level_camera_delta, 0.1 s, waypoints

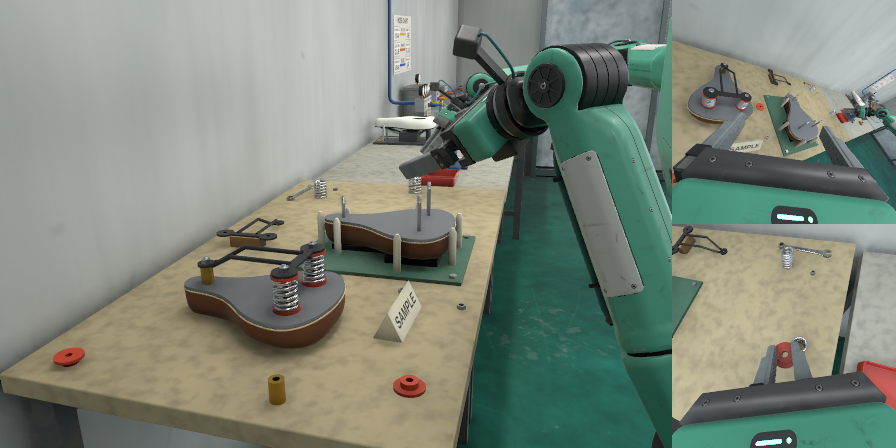R 232 294 1517, -63 77 -7, -12 0 99, 21. L 126 129 723, -47 39 79, 67 -42 61, 110. Base. Camera 414, -1 31 95, 100 3 0

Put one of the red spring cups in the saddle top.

R490486424500499501479 L500500499500500500500 B499500499
